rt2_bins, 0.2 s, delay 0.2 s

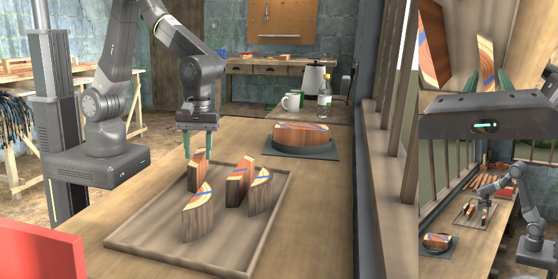R 501 -176 83, 0 0 -100, -98 -21 0, 45. Base. Camera 861 -1008 402, -35 89 -29, 93 37 0

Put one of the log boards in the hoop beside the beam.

0 127 128 127 128 128 128 243 128 128 128
